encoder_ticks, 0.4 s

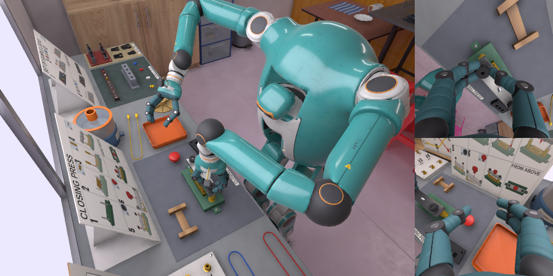R joints 52 91 -60 131 40 -25 141, 470 -223 163, 66 47 -59, 56 -83 -2, 45, tips 0 -31 145, 12 30 146, -12 30 147. L joints 78 41 -65 102 -100 92 35, 428 72 101, -1 -2 -100, 77 -64 0, 16, tips 0 17 145, 12 -15 146, -12 -17 146. Torso joints 480. Base. Camera 672 495 809, -34 -61 -71, -87 49 -1
2635,3082,1371,3536,2508,1758,3649,45,0,-31,145,12,30,146,-12,30,147,2938,2520,1313,3214,912,3098,2449,16,0,17,145,12,-15,146,-12,-17,146,480,0,0,2048

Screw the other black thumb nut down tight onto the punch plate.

2635,3082,1371,3537,2507,1757,3650,45,0,-31,146,12,30,147,-12,31,146,2957,2532,1285,3220,931,3071,1884,1,0,3,139,12,-7,143,-12,-7,143,480,0,0,2048
